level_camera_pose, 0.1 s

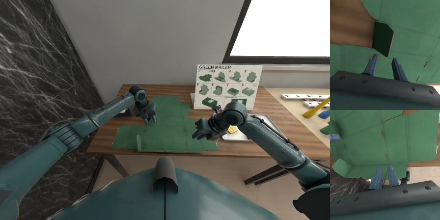R 148 450 272, -35 93 16, 94 35 3, 17. L -86 503 411, 18 98 5, 98 -17 -5, 39. Base. Head 0 45. Camera 564, 0 71 71, 100 0 0
R537612318465593516594535503017 L479626353518598505598483495039 B500500500 E500500

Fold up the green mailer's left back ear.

R540615306452586520588547508007 L482627348512599503599488496053 E501500
